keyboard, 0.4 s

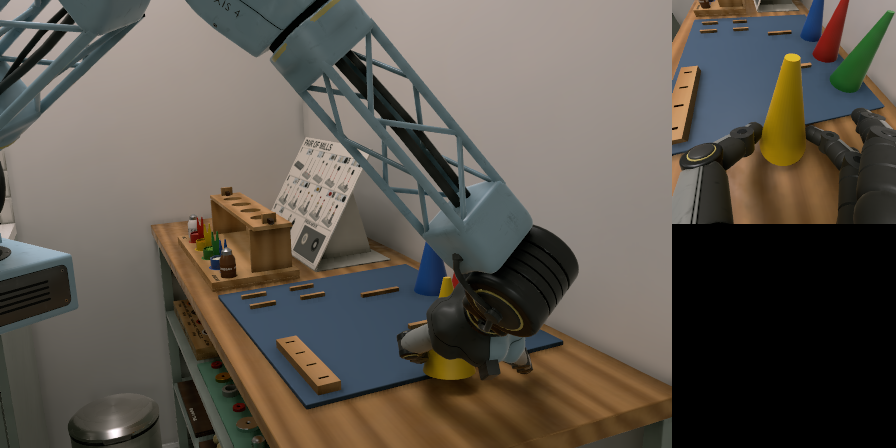R 142 359 790, -10 61 79, 99 0 13, 54, tips 0 -40 176, 30 96 175, 0 37 178, -30 100 175. Base. Camera 411, -1 22 98, 100 4 0

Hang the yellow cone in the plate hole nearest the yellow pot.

> a14 r5 w35 k26 l3 x15 index 0 -2 1
